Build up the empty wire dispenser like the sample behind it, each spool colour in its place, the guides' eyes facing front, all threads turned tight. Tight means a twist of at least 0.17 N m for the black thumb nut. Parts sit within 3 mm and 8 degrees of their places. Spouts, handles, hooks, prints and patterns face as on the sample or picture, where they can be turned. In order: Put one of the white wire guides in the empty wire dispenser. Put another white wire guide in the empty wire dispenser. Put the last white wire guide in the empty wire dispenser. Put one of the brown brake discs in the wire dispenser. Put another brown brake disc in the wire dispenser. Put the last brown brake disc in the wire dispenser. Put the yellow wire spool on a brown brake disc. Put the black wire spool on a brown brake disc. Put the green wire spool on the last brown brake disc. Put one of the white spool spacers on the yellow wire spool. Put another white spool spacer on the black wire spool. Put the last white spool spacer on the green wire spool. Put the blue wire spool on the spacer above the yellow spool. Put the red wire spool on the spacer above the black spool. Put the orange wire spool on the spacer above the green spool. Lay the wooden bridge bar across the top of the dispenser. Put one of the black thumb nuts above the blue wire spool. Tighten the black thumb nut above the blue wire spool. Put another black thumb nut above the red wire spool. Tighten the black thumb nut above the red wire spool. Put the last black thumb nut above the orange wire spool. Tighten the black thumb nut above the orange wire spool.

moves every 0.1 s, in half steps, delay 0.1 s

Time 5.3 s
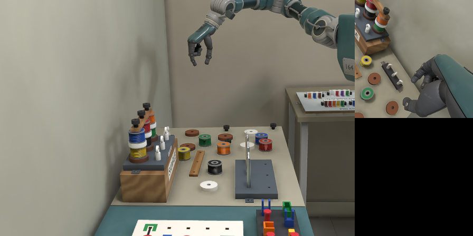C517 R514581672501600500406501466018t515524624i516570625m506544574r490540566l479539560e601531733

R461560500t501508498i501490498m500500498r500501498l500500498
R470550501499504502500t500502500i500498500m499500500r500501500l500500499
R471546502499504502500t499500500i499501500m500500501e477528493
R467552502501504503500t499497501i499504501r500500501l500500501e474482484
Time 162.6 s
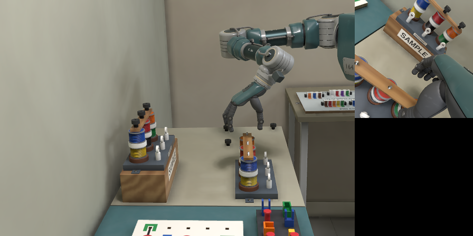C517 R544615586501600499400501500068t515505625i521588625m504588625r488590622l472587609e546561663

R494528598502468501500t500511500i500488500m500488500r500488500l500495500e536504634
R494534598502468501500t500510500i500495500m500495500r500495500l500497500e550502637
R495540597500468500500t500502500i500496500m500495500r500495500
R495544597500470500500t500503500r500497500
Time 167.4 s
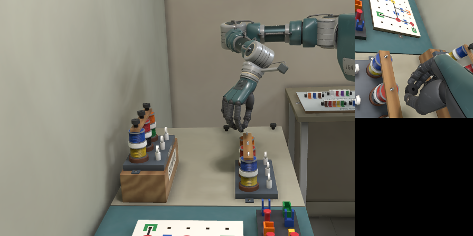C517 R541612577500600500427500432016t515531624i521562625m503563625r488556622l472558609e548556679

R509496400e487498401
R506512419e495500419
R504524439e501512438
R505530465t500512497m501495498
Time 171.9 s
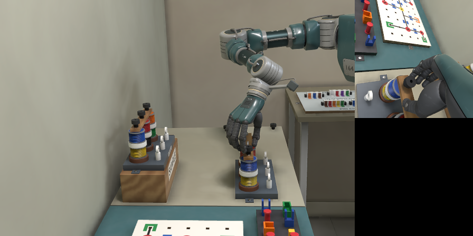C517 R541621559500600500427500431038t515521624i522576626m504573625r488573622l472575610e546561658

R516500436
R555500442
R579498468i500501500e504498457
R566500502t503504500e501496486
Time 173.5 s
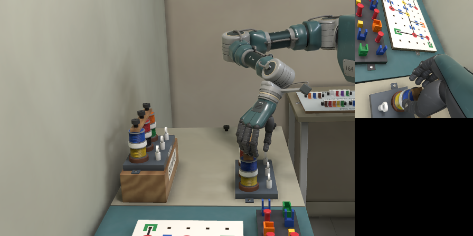C517 R551621549500600500427500431036t515521625i521572625m504572625r487573622l472575610e546562646

R446502562r500496499
R446502550
R453502505r500499500
R475500460i499496500e501498460
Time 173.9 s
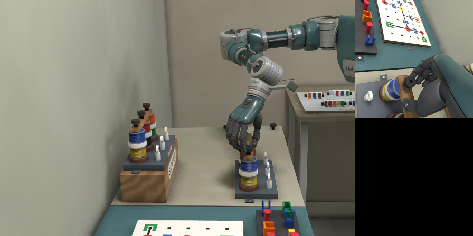C517 R541621559500600500427500431037t515522625i521575626m504573625r488573621l472575610e546562658

R516500437i500499500e502494434
R552500443
R579498468
R566498500t503503500
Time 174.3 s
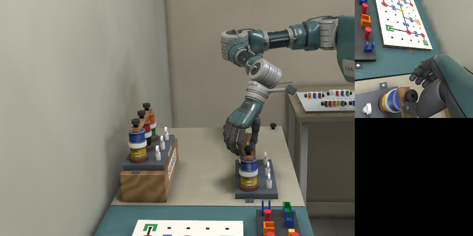C517 R542621550500600500427500432038t512518625i521572625m504572625r488573622l472575610e546561649

R515498534
R466500553
R446502562e497494568
R447502548e499494551
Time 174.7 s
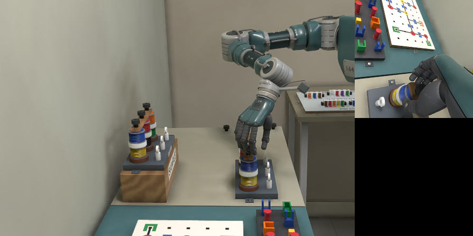C517 R547621554500600499428499431037t515521625i521572625m504575626r488575622l472575610e546562652

R453500505e500498504
R474500462e500500466
R516500437e502500441
R538500451502494501500
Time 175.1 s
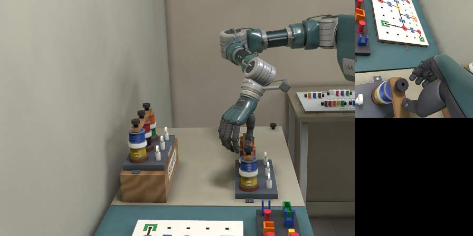C517 R538621556500600500427500432036t515521625i521572625m504572625r488573622l472575610e546561655

R531496493500480500500
R508494524499474502500t504505499
R499496525t501501499
R501498509
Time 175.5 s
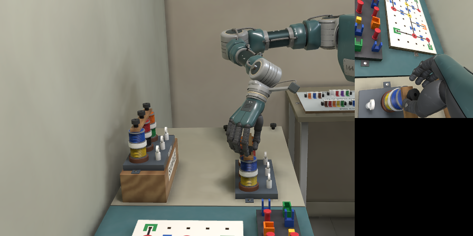C517 R543621553500600500435500424036t515521625i521572625m504572625r488573622l472575610e546561653

R505500498500498500500
R503500497
hold
hold
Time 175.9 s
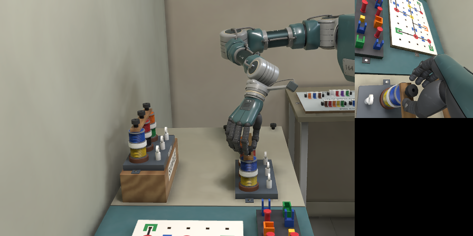C517 R543621554500600500438500422036t515521624i521572625m504572625r488573622l472575610e546561655

hold
R523500492500486500500
R543502484500474500500
R554502487500480500500
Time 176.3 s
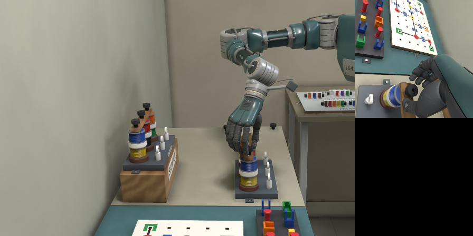C517 R544621553500600500440500420036t515521624i521572625m504572625r488573622l472575610e546561655

R548502497
R508500518
R462500532e499492540
R434500543e500488549
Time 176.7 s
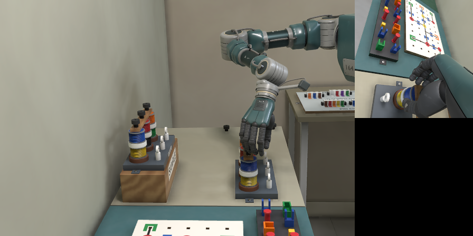C517 R551621553500600500448500414036t515521624i521572625m504572625r488575622l472575610e546562655

R431500540r499495499
R447502505r500499500
R471500465
R517500444
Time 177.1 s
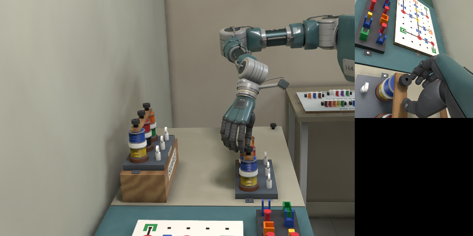C517 R538621559500600500448500415036t515521624i521573625m504572625r487572621l472575610e546560662

R557500451
R582498482e501498477
R578498509t504504501
R524500531t501502501
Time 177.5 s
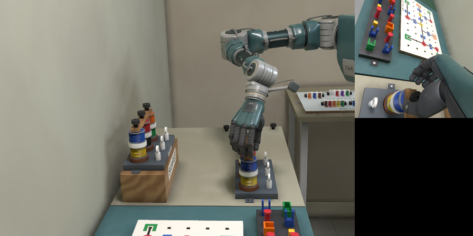C517 R547621550500600500448500415037t515520624i521572625m504572625r488573622l472575610e546561653

R467502541t500501500
R434500543
R431500540r499495499
R447500505
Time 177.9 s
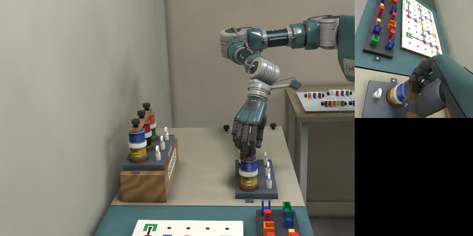C517 R545621556500600500448499414037t515522624i521572625m504577626r488574622l472575610e546561660

R471500465e499496465
R517500444e499498442
R556500451e501498449
R580500482
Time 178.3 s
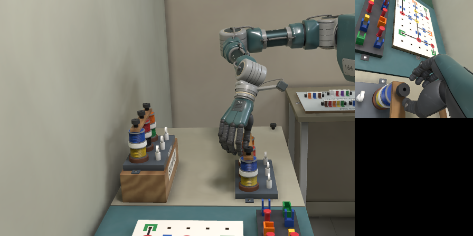C517 R539621553500600500448500415036t514521624i521572625m504572625r487572621l472575610e546560656

R578498509t504504500
R524500531500500500500
R467500541
R433500545r500499500
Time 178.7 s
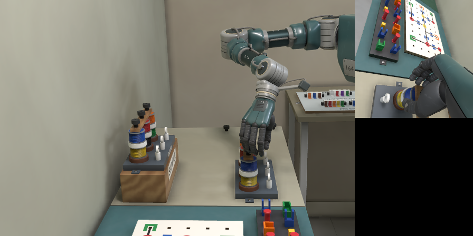C517 R552621553500600499448499415036t515521624i521572625m504572625r488574622l472575610e546560655

R431500540r500495499
R447500505r500499500
R471500465e499494465
R515500444
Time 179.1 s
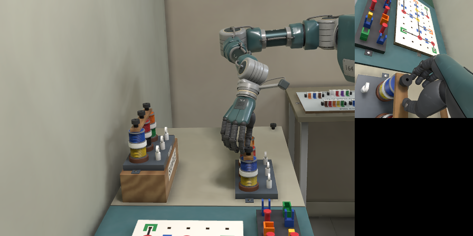C517 R539621559500600500448500415036t515521624i521573625m504572625r487572621l472575610e546560662

R556500451
R582500482
R580500510
R524500531
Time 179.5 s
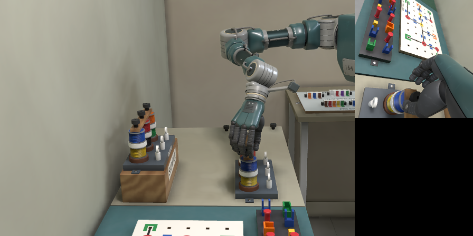C517 R547621550500600500448500415037t514520624i521572625m504572625r487573622l472575610e546560652

R465500540e499490540
R433500545
R431500540r500495499
R447500505
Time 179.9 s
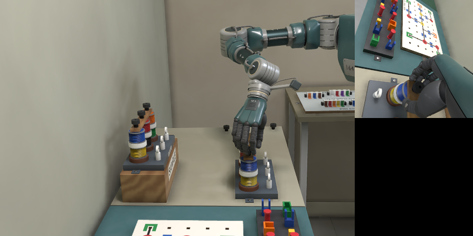C517 R545621556500600500448500414038t515521624i521572625m504577626r487574622l472575610e546559660

R471500465
R518500443
R551500451502498501500r500501500
R538498491500484500500
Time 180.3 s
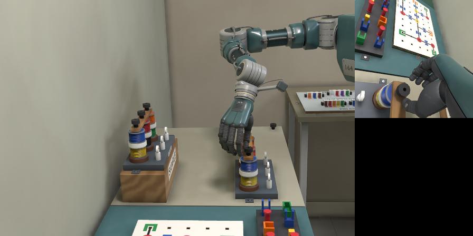C517 R539622553500600500448500415037t514520624i521572625m504572625r488572621l472575610e546560656

R508496523499468502500t504505500e499486536
R491498529500450500500t501502500e499476536
R497498514500436500500e499482519
R500498500500430500500e500506500
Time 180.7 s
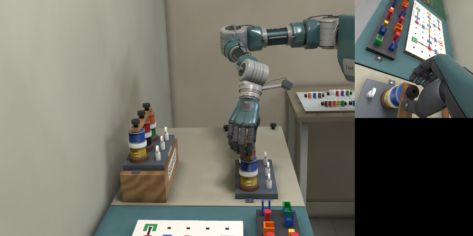C517 R543621554500600501468501405035t515522624i521572625m504572625r488573621l472575610e546558658

R501498496500428500500
R503498497500428500500
R504500500500430500500e505564476
R504498500498450499500
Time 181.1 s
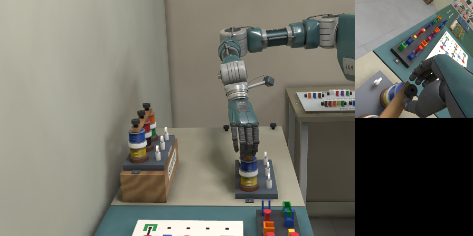C517 R542621554500600501519501402035t515522624i521572625m504572625r488573621l472575610e546561657

hold
R503498499499496502500
hold
hold
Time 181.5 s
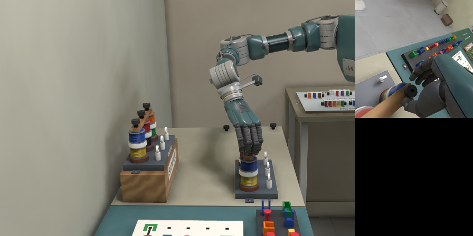C517 R543621554500600500540499408035t515522624i521572625m504572625r488573621l472575610e546568655

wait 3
R503500499
hold
hold
R500500500502506501500t500504500i500496500m500495500r500496500l500497500
R498498499500510500500t500505500i500495500l500496500
R501498498500508500500i500495500m500495500r500496500
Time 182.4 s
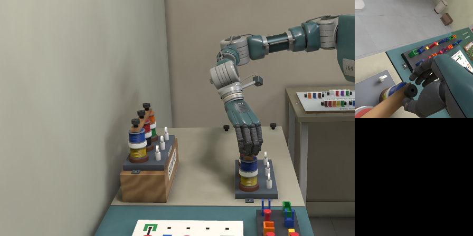C517 R542621554500600500539500408034t515522624i521571625m504571625r488573621l472575610e546567655

Rt500504500i500495500m500495500r500496500l500496500
R503500499t500504500i500495500m500495500r500496500l500495500
Rt500499500i500495500m500495500r500496500l500494500
Ri500495500m500495500r500496500l500494500
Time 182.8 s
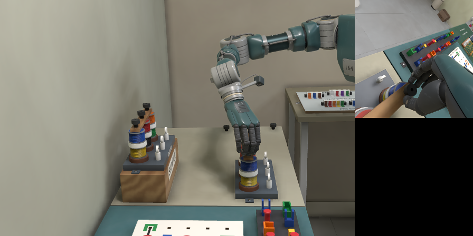C517 R542621554500600500535500406022t515527625i521565625m504564625r488567621l472569610e546567655

Ri500499500m500495500r500496500l500494500
Rm500495500r500496500l500494500
Rm500495500r500496500l501494500
Rt500502500i500498500m500499500r500495500l501495500
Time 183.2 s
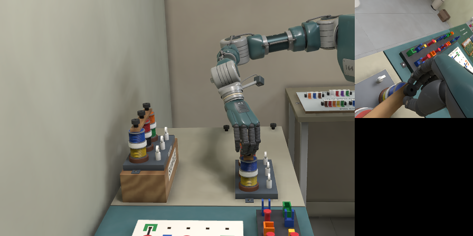C517 R542621554500600500535500406020t515525624i521563626m504559626r488562621l472561610e546567655

R502500501500502500500t500510498i500494498m500498498r500494500
R502500501500510500500t501514497i499492498m500497498r500495500
R503500499500522500500t501515496i499491497m500496498
R503498499499540502500t501516496i499490497m501495498
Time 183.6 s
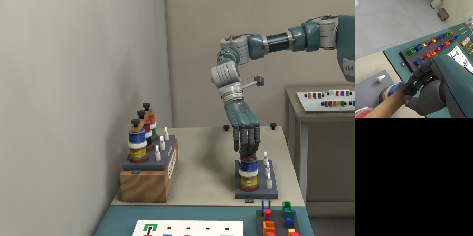C517 R542621554500600500532500405017t515528624i521562626m504558625r488556621l473557610e546567656

R503498499499558502500t502517495i499489496
R501498498500566500500t503519495i499487496m501493498r500498500l500498500
R501498496500568500500
R501498496500570500500
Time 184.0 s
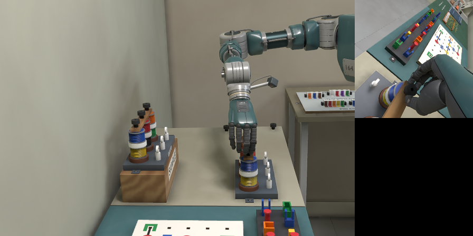C517 R542621554500600500496500400015t513529624i521561625m504558625r488554621l473556610e546562659

R503500499498570499500t506519495m500493497
R503498499498568499500
R503498497500568500500t506520494
R503500497500568500500t506522493i500487496
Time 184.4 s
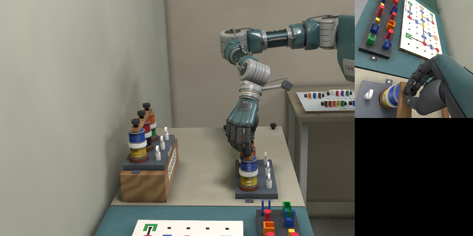C517 R542621554500600500448500414015t513529624i521561626m504557626r488553621l473555610e546562657

R503500497500568500500t507525491i499486495m500492496
R503498497500558500500t508527490i499485495e503504458
R504498495500546500500
R503498497500538500500t509527490i499485494
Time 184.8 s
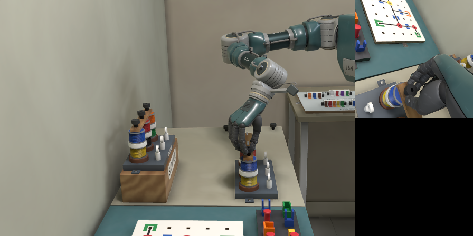C517 R542621554500600500415500447014t512529624i521560626m504557626r488553621l473555610e546564649

R503498497500538500500
R503498497500538500500
R505498498501536498500e507502466
R505498498501528498500t512527490m501491496
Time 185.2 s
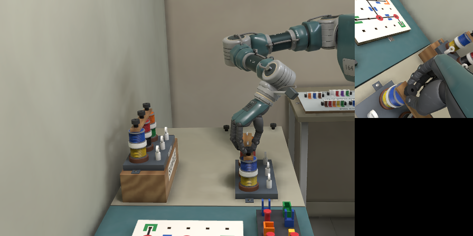C517 R542621554500600500404499473014t511529624i521560625m503557626r488553621l473555610e547565642

R503498497500520500500
R503498497500514500500
R504498495501514498500
R504498495501514498500
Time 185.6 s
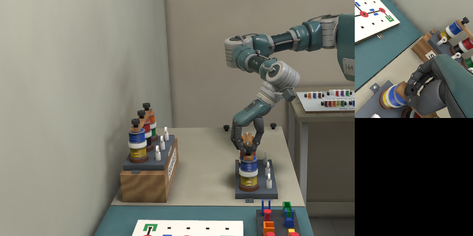C517 R542621554500600499401499488014t511530624i521560625m504558626r488553621l473555610e548565638

R506498496500512500500t514527490
R505498498500512500500
R505498498501514498500
R504498495501514498500
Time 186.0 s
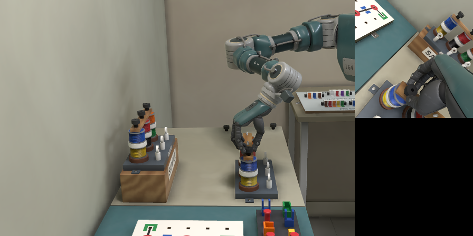C517 R542621554499600500400499497014t511530624i521560625m504558626r488553621l473555610e549566636

R504498495501514498500t515527489
R506498496501514498500
R506498496501512498500
R503498497500512500500e502496488
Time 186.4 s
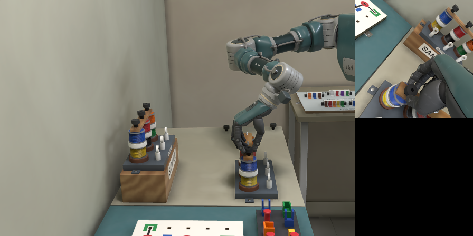C517 R542621554500600500400500507014t511530624i521560626m504558626r488553621l473555610e550567633

R503498497498514499500t516526490m501489495
R504498495499514497500
R504498495501514498500
R506498496501514498500
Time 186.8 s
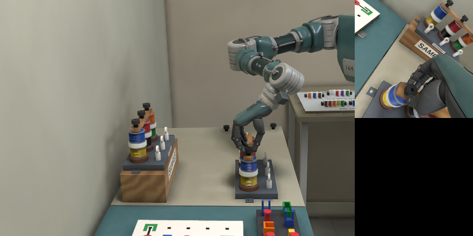C517 R542621554500600500401500516014t512530624i521560625m504558626r488553621l473555610e550567631

R503500499500498500500
hold
hold
hold
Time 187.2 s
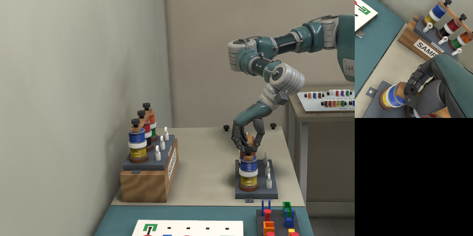C517 R542621555499600500401499517014t513529624i521560626m504558626r488553621l473555610e550567631

hold
R503498497t511522493i499488496m500492496
R503496497t505509498i500495499m500497499
Rt500499500i500501500m500501500
Ri500501500r500502500l500502500
Rt501498500i500502500m500502500r500503500l500503500
Ri500502500r500504500l500504500
